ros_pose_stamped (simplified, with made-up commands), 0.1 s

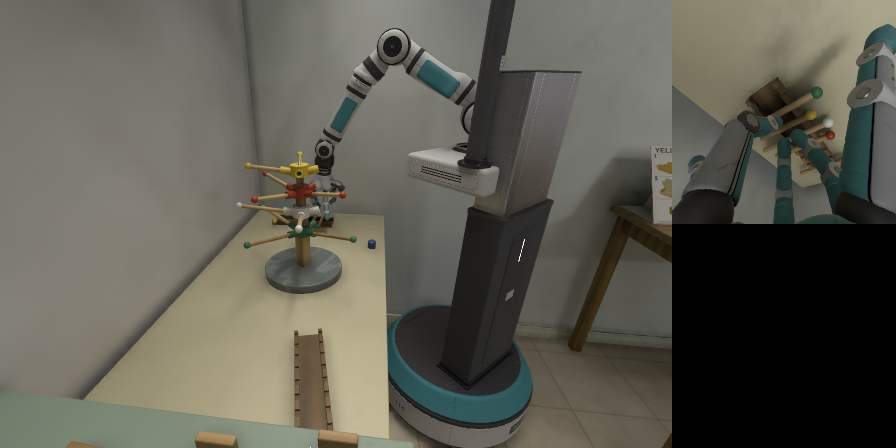R 509 330 91, 14 -1 -99, 65 76 8, 17, tips 0 -17 147, 111 -36 131, 10 13 147, -9 14 146, -108 -35 133. Base. Camera -560 1008 576, 75 -52 -41, -57 -82 0
pose: {position: {x: 0.5086, y: 0.3305, z: 0.0906}, orientation: {x: 0.348, y: 0.935, z: 0.019, w: 0.065}}
gripper: {position: 0.0170}
thumb: {thumb_x: 0.0000, thumb_y: -0.0165, thumb_z: 0.1468}
index: {index_x: 0.1114, index_y: -0.0361, index_z: 0.1306}
middle: {middle_x: 0.0099, middle_y: 0.0131, middle_z: 0.1469}
ring: {ring_x: -0.0095, ring_y: 0.0136, ring_z: 0.1463}
little: {little_x: -0.1081, little_y: -0.0353, little_z: 0.1335}
base: {forward: 0.0000, left: 0.0000, turn_left: 0.000}

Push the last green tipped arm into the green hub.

pose: {position: {x: 0.5223, y: 0.3250, z: 0.0817}, orientation: {x: 0.361, y: 0.929, z: 0.005, w: 0.084}}
gripper: {position: 0.0174}
thumb: {thumb_x: 0.0000, thumb_y: -0.0166, thumb_z: 0.1468}
index: {index_x: 0.1134, index_y: -0.0368, index_z: 0.1285}
middle: {middle_x: 0.0102, middle_y: 0.0133, middle_z: 0.1471}
ring: {ring_x: -0.0096, ring_y: 0.0139, ring_z: 0.1464}
little: {little_x: -0.1109, little_y: -0.0363, little_z: 0.1308}
base: {forward: 0.0000, left: 0.0001, turn_left: 0.000}
